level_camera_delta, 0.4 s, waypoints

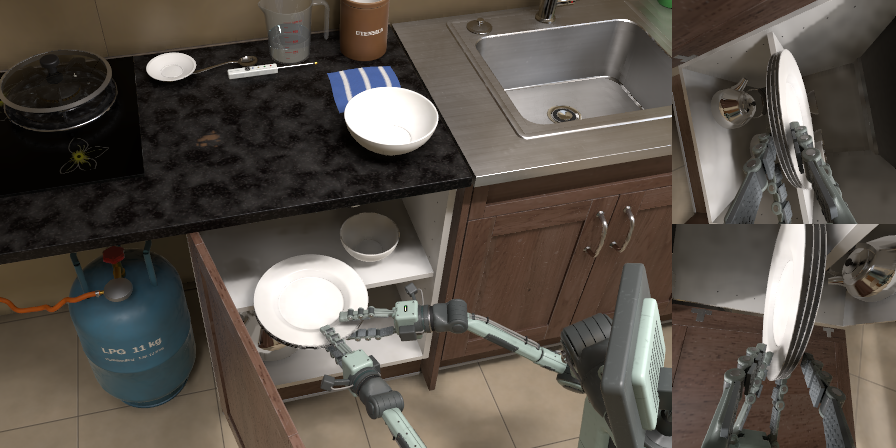R 42 1398 1030, -97 24 7, 24 97 -5, 54. L -8 1400 997, -47 25 85, -8 -97 24, 20. Camera 1952, 0 72 70, 100 -1 0

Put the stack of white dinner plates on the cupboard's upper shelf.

R494499500500500500460 L500497500500500501480
